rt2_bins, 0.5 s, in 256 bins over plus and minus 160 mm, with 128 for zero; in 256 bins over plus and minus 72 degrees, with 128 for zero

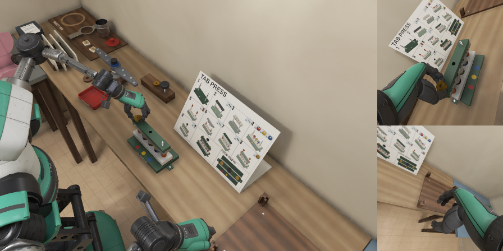R 440 -411 258, 0 0 -100, 100 -1 0, 50, tips 15 14 124, 24 79 126, 7 79 126, -10 40 66, -21 39 59. L 468 169 143, -1 1 -100, -93 38 1, 21, tips 15 -29 124, 24 -63 126, 7 -66 125, -10 -42 57, -22 -42 51. Base. Camera 313 -658 1064, 27 58 -77, 91 -42 0

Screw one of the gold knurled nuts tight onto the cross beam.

0 128 128 128 128 128 128 122 128 128 128 128 128 128 128 128 128 128 128 128 128 128 128 128 128 129 128 129 39 240 128 128 128 128 128 128 128 128 128 128 128 128 128 128 128 128 128 128
